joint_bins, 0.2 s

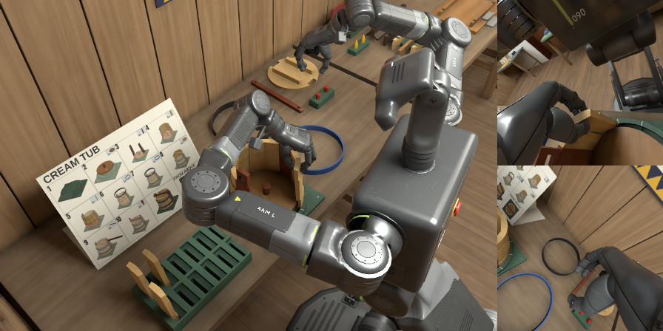R joints 102 81 -68 122 88 -84 33, 401 -331 302, 0 0 -100, 99 16 0, 40, tips 15 20 124, 24 74 126, 6 74 125, -10 40 66, -22 39 59. L joints 100 10 -94 90 138 -78 -82, 306 -73 181, -8 -3 -100, 91 40 -9, 11, tips 15 -33 124, 24 -58 125, 6 -59 125, -10 -43 57, -22 -42 52. Torso joints 270. Base. Camera -66 707 1146, 38 -55 -74, -85 -53 -4

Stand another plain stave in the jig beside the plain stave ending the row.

128 128 128 128 128 128 128 105 128 128 128 128 128 128 128 128 128 128 128 128 128 128 128 127 128 128 128 127 128 128 0 128 126 127 128 129 128 128 129 127 128 129 129 128 128 128 128 128 128 128
